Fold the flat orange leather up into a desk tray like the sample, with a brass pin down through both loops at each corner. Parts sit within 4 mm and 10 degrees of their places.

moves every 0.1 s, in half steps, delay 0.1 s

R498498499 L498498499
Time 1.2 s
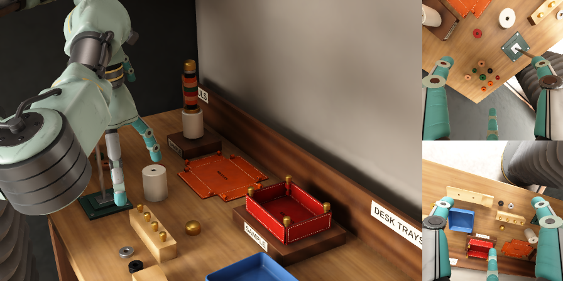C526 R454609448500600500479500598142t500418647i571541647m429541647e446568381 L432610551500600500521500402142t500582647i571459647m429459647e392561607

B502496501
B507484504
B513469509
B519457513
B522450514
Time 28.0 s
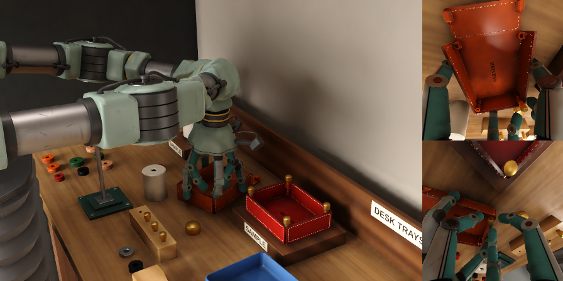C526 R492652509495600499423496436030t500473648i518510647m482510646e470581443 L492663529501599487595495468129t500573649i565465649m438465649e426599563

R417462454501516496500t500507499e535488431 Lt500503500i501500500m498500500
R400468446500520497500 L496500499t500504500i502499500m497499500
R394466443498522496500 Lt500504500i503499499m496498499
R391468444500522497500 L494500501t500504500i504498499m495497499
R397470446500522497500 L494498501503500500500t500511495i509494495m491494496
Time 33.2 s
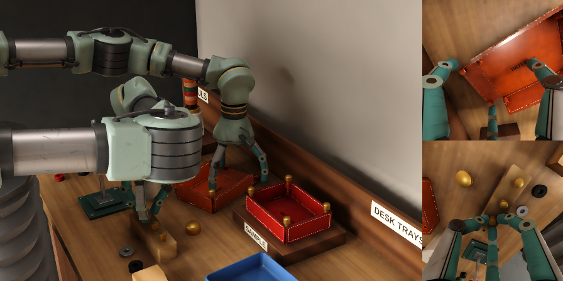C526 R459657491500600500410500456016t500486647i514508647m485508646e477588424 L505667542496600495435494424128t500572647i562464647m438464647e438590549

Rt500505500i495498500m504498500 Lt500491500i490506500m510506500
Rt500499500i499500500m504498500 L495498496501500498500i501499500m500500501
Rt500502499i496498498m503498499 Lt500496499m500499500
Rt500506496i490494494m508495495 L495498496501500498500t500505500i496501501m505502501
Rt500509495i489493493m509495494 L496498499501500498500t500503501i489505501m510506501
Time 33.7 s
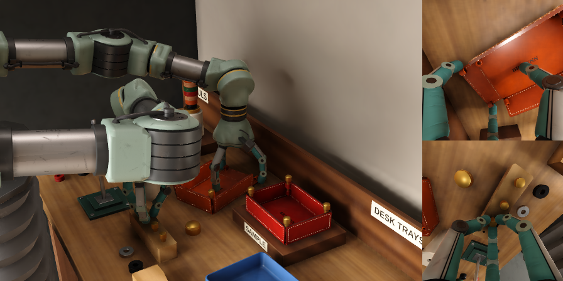C526 R459657491500600500410500456010t500487647i512507647m488507647e477588424 L505667542497600496435495424113t500560647i558467647m442467646e438590550

Rt500508496 Lt500499501i483509501m516509501
L495496496505500497500t500492501i481510501m519510501
R500496497i490494495 L494494495509500492500
R498488496 L493492492513500490500i482507500
R498478496 L492492491514500488500
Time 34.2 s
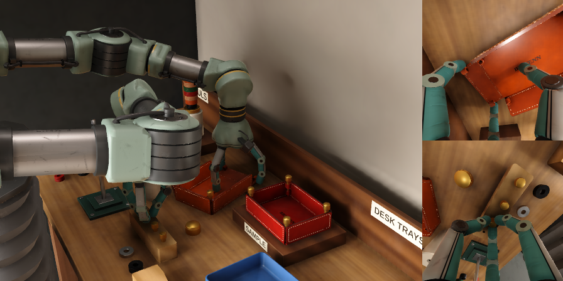C526 R459657491500600500410500456009t500488646i511506646m489506646e477588424 L505666542500600500435499424107t500559648i556472647m443472647e436589553

R498464499 L490492490516500487500
R498458499 L490492490516500487500
R498454499 L489492488516500487500e486502517
R498456499 L489494488516500487500
R498464499 L487496487514500486500
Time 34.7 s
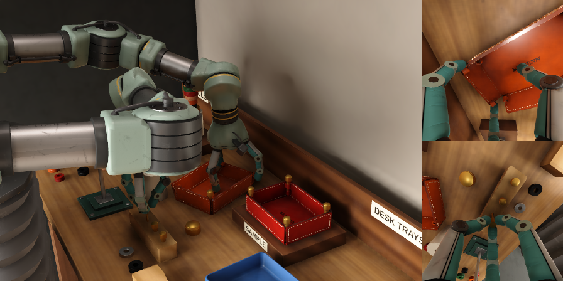C526 R459650491500600500410500456009t500488646i511506647m489507646e477582424 L504664541508599510435513425104t500556648i556473647m443472647e434587557

R500474497 L486496486513500487500
R498484496 L486498486512500489500
L487498484510500490500
R498496499
R498498499
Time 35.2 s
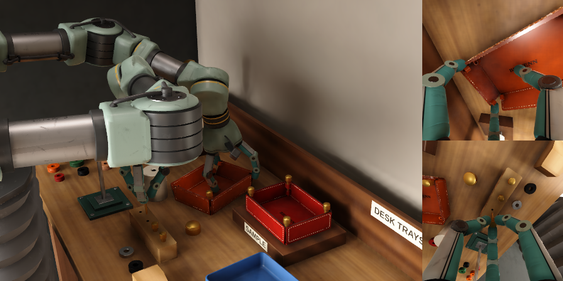C526 R459646491500600500410500456009t500488646i511506647m489507646e477580424 L502663539516597518437524426100t500550648i556474647m444473647e432586560

L495502496502500497500
hold
hold
hold
L497500498499500502500t500510501i486504501m514504501
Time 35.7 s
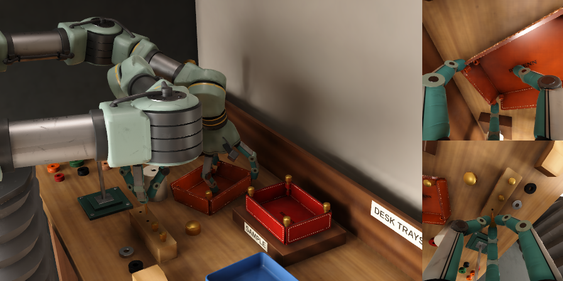C526 R459646491500600500410500456009t500488646i511506647m489507646e477580424 L501663539516597519437525427100t500550648i556474647m444473647e432586560

L498500499495500503500t500519501i499497502m501497502
L498498499491500508500t500532497i516487498m484487498
L498496499487500510500t500534495i520481495m478483495
L498496499484500513500t500529492i520482493m479483493
Ri491493495 L502488501483500515500t500514495i510491495m490491495
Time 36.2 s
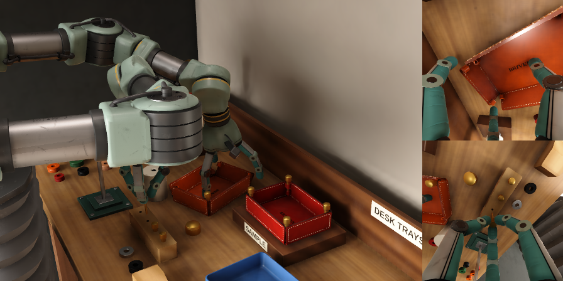C526 R459646491500600500410500456009t500488646i511506647m489507646e477580424 L501663539510599511435515425142t500585644i574458644m425459644e432586559

L501478498484500513500t500503499i504497498m497496498
L500464497490500510500t500501500
L497448495492494507500
L495440493493484505500t500500499
L490454487495464503500t500499500
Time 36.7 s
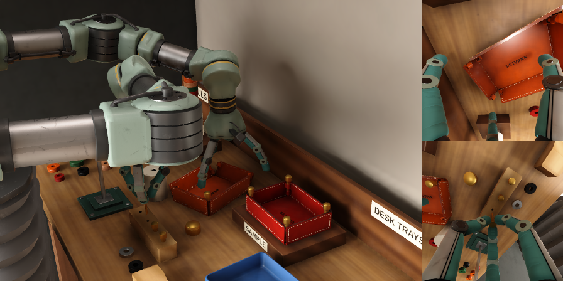C526 R459646491500600500410500456009t500488646i511506647m489507646e477580424 L501656538502600503437503422142t500590642i578455642m422455642e434582558

L485474480497446500500
L481492472500432500500
L481496472500428500500
Ri490494494m507495496 L481498472500428500500
L482500475498434499500
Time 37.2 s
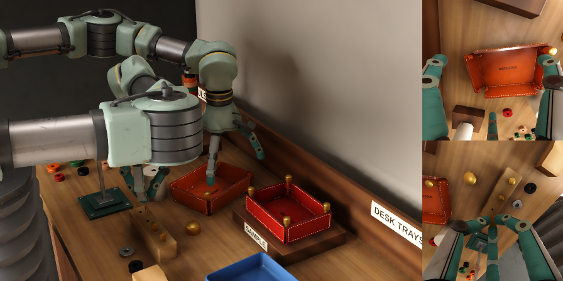C526 R459646491500600500410500456009t500488646i511506647m489507646e477580424 L498653534501600502479502402142t500589642i578455642m422455642e433582559

L485514480498446499500
L490528484500462500500
L492540491500480500500
L497542495
L497538498500498500500
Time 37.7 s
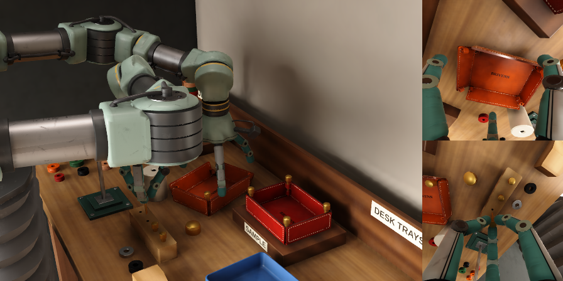C526 R459646491500600500410500456009t500488646i511506647m489506646e477580424 L496660531500600501506501400142t500589642i578455642m422455642e432587559

L498532496t500497502i497502502m503502502
L498518496503500500500t500495502i493504503m508504503
L498506496506500499500t500497502i498501502m503502502
L501496496507500501500t500497502i497501502m503502502
L499494494510500500500t500499500i497501501m502501501
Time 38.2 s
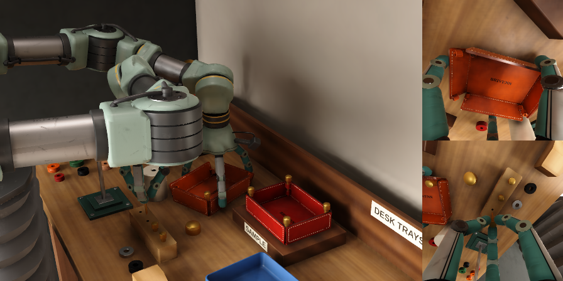C526 R459646491500600500410500456009t500488646i511506647m489506646e477580424 L496663531500600504507504400142t500586645i575457644m426457644e433589557

L499494492512500502500t500489504i484509506m516509506
L498496490513500500500t500480505i473516507m528516507
L498496490510500500500t500477506i470518507m530518507
L495500493507500501500t500478504i469519505m528516504
L497498495506500499500t500473502i479513501m528520501
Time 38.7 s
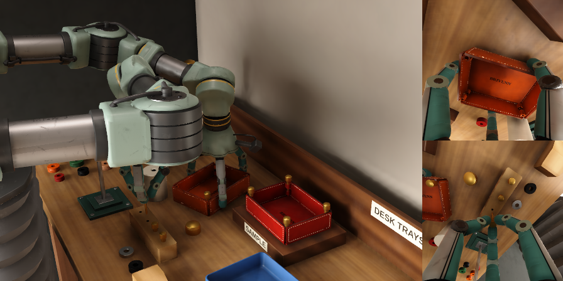C526 R459646491500600500410500456009t500488646i511506647m489506646e477580424 L496663530500599511507511401121t500574648i554469651m441463649e435587555

L497500495t500473502i483510501m527522501
L497502495m527524501
L495504496i482511500m526526501
Lm526528501
Lm524528501
hold
Lt499474502i483511501m523529501
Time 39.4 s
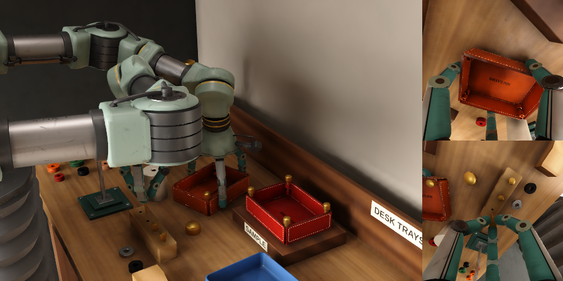C526 R459646491500600500410500456009t500488646i511506647m489506646e477580424 L496663529501599512507512401121t500572648i554468650m440462649e435587555

Lt499474502i484511501m524530501
Rm507494496 L497500498
L497490498t499475503i485510501m523531501
L497478498
L497462498503498500500t499476503i486509501m523531501e500486500
L497450500503492500500
L496454502500484500500t499475503i488509501m523531501
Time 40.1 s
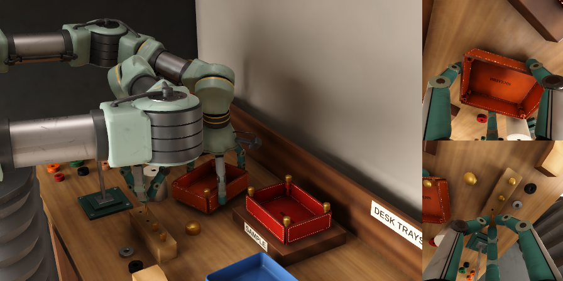C526 R459646491500600500410500456009t500488646i511506646m488506646e477580424 L496657529500599513509513401121t500573648i553468651m439464649e435585555

L498466503500476500500t499475502i489509500m524531500
L498480503500466500500t499474502i490508500
L498488506500456500500t499474503i491508501m524531500
L495492506500446500500t498474503i492508501m524531500
L494494508500438500500t498474503
